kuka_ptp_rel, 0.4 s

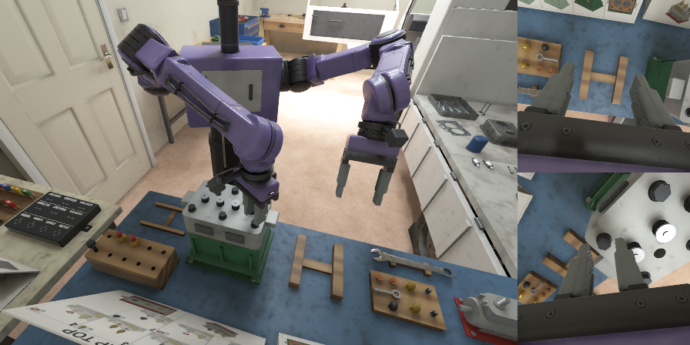R joints 123 -5 45 63 120 84 79, 566 17 258, 0 0 -100, -85 -52 0, 28. L joints 131 49 54 95 89 70 -5, 608 234 339, 42 -19 -89, -41 -91 0, 68. Torso joints 775. Base. Camera 928 -45 701, -75 14 -65, 15 99 3

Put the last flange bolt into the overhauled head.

R: PTP_REL {A1 4.11, A2 9.47, A3 0.77, A4 9.80, A5 -3.08, A6 -0.44, A7 -16.73}
L: PTP_REL {A1 -0.04, A2 -0.12, A3 0.02, A4 -0.07, A5 0.01, A6 0.01, A7 0.04}
